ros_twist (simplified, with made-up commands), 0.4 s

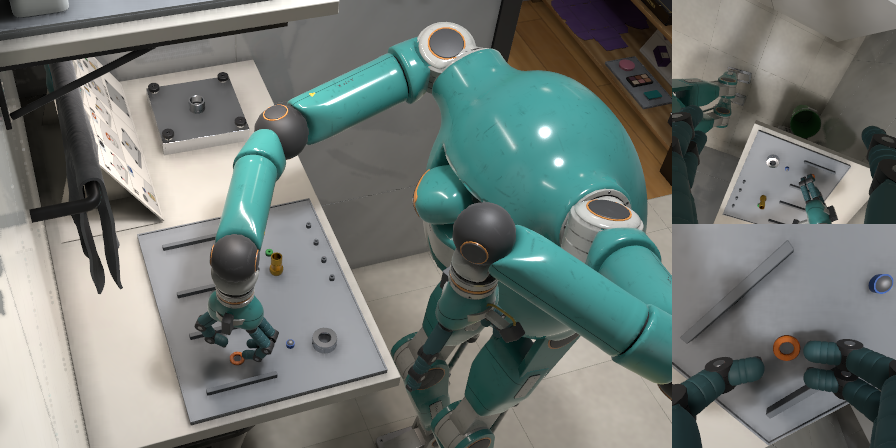R 538 18 36, 0 -1 -100, -76 65 -1, 28, tips 0 -23 129, 12 22 130, -12 22 130. L 339 320 319, -1 0 -100, 96 26 -1, 126, tips 0 75 145, 12 -74 147, -12 -74 147. Base. Camera 849 885 1350, -33 -59 -74, -90 42 6

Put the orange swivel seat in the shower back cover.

right_twist: {linear: {x: 0.003, y: 0.004, z: -0.060}, angular: {x: 0.00, y: 0.00, z: 0.00}}
right_gripper: {position: 0.028}
right_thumb: {thumb_x: 0.000, thumb_y: 0.000, thumb_z: 0.000}
right_index: {index_x: 0.000, index_y: 0.000, index_z: 0.000}
right_middle: {middle_x: 0.000, middle_y: 0.000, middle_z: 0.000}
left_twist: {linear: {x: 0.000, y: 0.000, z: 0.000}, angular: {x: 0.00, y: 0.00, z: 0.00}}
left_gripper: {position: 0.126}
left_thumb: {thumb_x: 0.000, thumb_y: 0.000, thumb_z: 0.000}
left_index: {index_x: 0.000, index_y: 0.000, index_z: 0.000}
left_middle: {middle_x: 0.000, middle_y: 0.000, middle_z: 0.000}
cmd_vel: {linear: {x: 0.000, y: 0.000}, angular: {z: 0.000}}
